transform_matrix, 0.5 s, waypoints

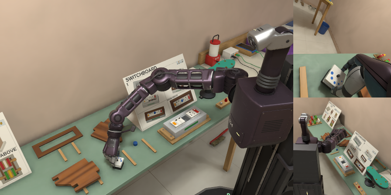R 594 -107 818, 0 0 -100, 38 92 0, 27, tips 13 11 105, 12 63 105, 5 37 58, -8 33 52, -17 33 47. Base. Camera 536 626 1713, -10 -79 -60, -99 14 -2
matrix: -0.924 0.382 0.000 0.594 0.382 0.924 -0.001 -0.107 -0.001 -0.001 -1.000 0.818; gripper: 0.027; thumb: 0.013 0.011 0.105; index: 0.012 0.063 0.105; middle: 0.005 0.037 0.058; ring: -0.008 0.033 0.052; little: -0.017 0.033 0.047
base: 0.000 0.000 0.000

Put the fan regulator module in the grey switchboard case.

matrix: -0.924 0.382 0.000 0.589 0.382 0.924 -0.002 -0.108 -0.001 -0.001 -1.000 0.844; gripper: 0.012; thumb: 0.014 0.024 0.103; index: 0.014 0.051 0.102; middle: 0.005 0.037 0.054; ring: -0.008 0.034 0.049; little: -0.018 0.034 0.044
